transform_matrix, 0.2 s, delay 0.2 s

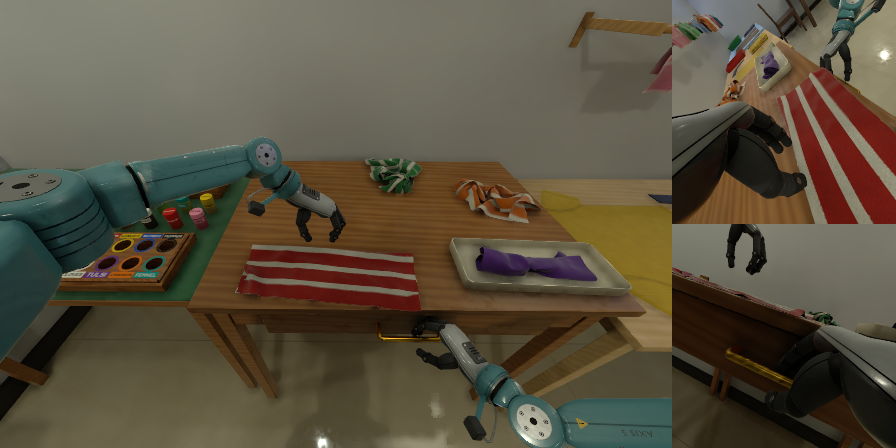R 412 -189 736, 37 51 -78, 89 5 46, 25, tips 15 27 124, 21 67 125, 4 67 126. L 587 37 898, 0 -1 -100, -7 100 -1, 40, tips 15 -19 124, 21 -74 126, 4 -75 125. Base. Head 0 42. Camera 175 0 1308, 74 0 -67, 0 -100 0
right matrix: -0.272 0.888 0.370 0.412 0.860 0.051 0.508 -0.189 0.432 0.456 -0.778 0.736; gripper: 0.025; thumb: 0.015 0.027 0.124; index: 0.021 0.067 0.125; middle: 0.004 0.067 0.126
left matrix: -0.998 -0.068 0.000 0.587 -0.068 0.998 -0.015 0.037 0.001 -0.015 -1.000 0.898; gripper: 0.040; thumb: 0.015 -0.019 0.124; index: 0.021 -0.074 0.126; middle: 0.004 -0.075 0.125
base: 0.000 0.000 0.000
head: 0.001 0.734

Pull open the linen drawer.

right matrix: -0.271 0.897 0.349 0.414 0.858 0.061 0.510 -0.189 0.436 0.438 -0.786 0.733; gripper: 0.011; thumb: 0.015 0.035 0.125; index: 0.021 0.066 0.126; middle: 0.004 0.056 0.126
left matrix: -0.998 -0.068 -0.002 0.589 -0.068 0.998 -0.015 0.037 0.003 -0.015 -1.000 0.897
